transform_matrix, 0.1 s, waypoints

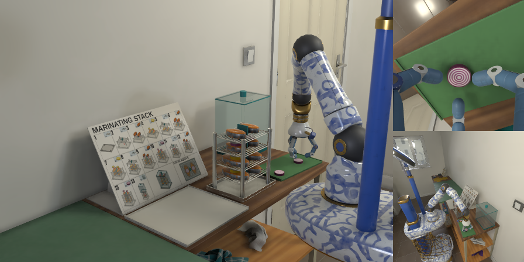R 399 -298 32, 0 0 -100, 86 51 0, 43, tips 0 -32 134, 25 14 132, -25 14 132. Base. Camera -463 1278 704, 63 -71 -30, -75 -66 -1
matrix: -0.512 0.859 -0.003 0.399 0.859 0.512 0.005 -0.298 0.006 -0.001 -1.000 0.032; gripper: 0.043; thumb: 0.000 -0.032 0.134; index: 0.025 0.014 0.132; middle: -0.025 0.014 0.132
base: 0.000 0.000 0.000

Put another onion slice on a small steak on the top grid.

matrix: -0.516 0.857 -0.002 0.397 0.857 0.516 0.004 -0.297 0.004 0.000 -1.000 0.028; gripper: 0.044; thumb: 0.000 -0.031 0.133; index: 0.027 0.015 0.133; middle: -0.026 0.015 0.133
